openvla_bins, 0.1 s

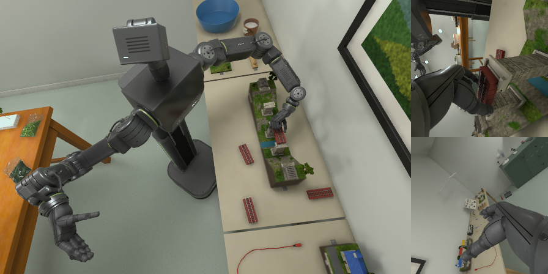R -280 239 492, 99 13 -6, -14 97 -20, 81, tips 13 -10 103, 18 89 104, 3 90 105, -11 90 102, -24 88 86. L 369 -27 1030, 17 93 32, 99 -16 -4, 36, tips 13 -6 105, 13 -71 106, 6 -37 56, -9 -35 49, -19 -34 44. Base. Camera 1115, -10 -43 -90

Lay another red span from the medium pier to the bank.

128 128 128 128 128 128 255 128 128 128 128 128 128 128 128 128 128 128 128 128 128 128 128 126 127 130 126 125 117 127 128 128 128 128 128 128 129 130 128 128 128 127 127 128 128 128 128
